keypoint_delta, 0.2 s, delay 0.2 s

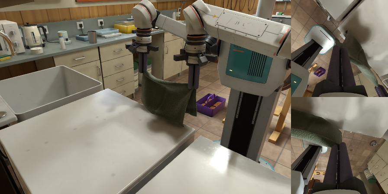R -18 312 875, -4 100 2, -96 -4 -27, 9. L 175 311 688, 3 100 -4, -96 1 -28, 9. Camera 488, -1 46 89, 100 2 0

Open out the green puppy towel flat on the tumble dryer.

R515501511498500502507501504 L515500511506501504497500501
